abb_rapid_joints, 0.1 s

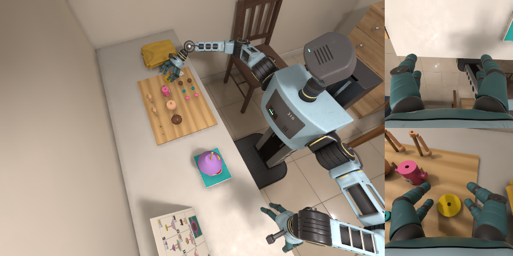R joints 141 114 -136 83 -68 49 -142, 472 -599 49, 80 19 -57, 23 -97 0, 64, tips 19 -40 131, 19 40 131, -19 40 131, -19 -40 131. L joints 123 80 -95 113 -73 113 -54, 377 361 211, 0 0 -100, 0 -100 0, 112, tips 19 66 131, 19 -66 131, -19 -66 131, -19 66 131. Torso joints 580. Base. Camera 635 244 945, -16 -43 -89, -92 39 -2
T_ROB_R: MoveAbsJ [141.3,114.1,-135.8,82.7,-68.4,49.1,-142.0], vmax, fine, tool0;
T_ROB_R: g_MoveTo 64.5;
T_ROB_R: Set_thumb [18.6,-40.4,131.1];
T_ROB_R: Set_index [18.6,40.3,131.1];
T_ROB_R: Set_middle [-18.6,39.8,131.1];
T_ROB_R: Set_ring [-18.6,-39.9,131.0];
T_ROB_L: MoveAbsJ [122.9,80.1,-95.2,112.8,-73.5,112.7,-54.2], vmax, fine, tool0;
T_ROB_L: g_MoveTo 111.7;
T_ROB_L: Set_thumb [18.6,66.1,131.0];
T_ROB_L: Set_index [18.6,-66.1,131.0];
T_ROB_L: Set_middle [-18.6,-66.1,131.0];
T_ROB_L: Set_ring [-18.6,66.1,131.0];
Set_torso [580.5];
Set_base [0.0,0.0,0.0];

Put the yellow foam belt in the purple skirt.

T_ROB_R: MoveAbsJ [141.7,114.8,-137.9,82.3,-67.8,47.4,-144.0], vmax, fine, tool0;
T_ROB_R: g_MoveTo 64.9;
T_ROB_R: Set_thumb [18.6,-40.7,131.1];
T_ROB_R: Set_index [18.6,40.8,131.1];
T_ROB_R: Set_middle [-18.6,39.4,131.1];
T_ROB_R: Set_ring [-18.6,-39.5,131.0];
Set_base [-0.1,-0.1,0.0];
